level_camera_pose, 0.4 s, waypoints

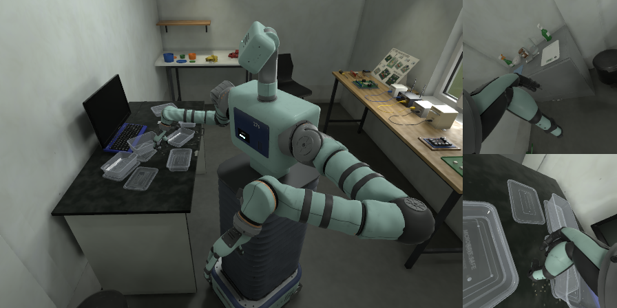R -379 819 1218, 16 99 4, -84 15 -52, 12, tips 14 23 91, 14 57 92, 5 37 62. L -15 578 367, 0 100 0, 80 0 60, 81, tips 13 10 103, 18 -89 104, 3 -90 105. Base. Camera 881, 0 57 82, 100 0 0
R405705555516599504416515448012t500500500i500500500m500500500 L496645342500600500580500560081t500500500i500500500m500500500 B500500500

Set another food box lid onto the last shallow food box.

R403707539511599494404510473010t501499500i501495499 L496644342
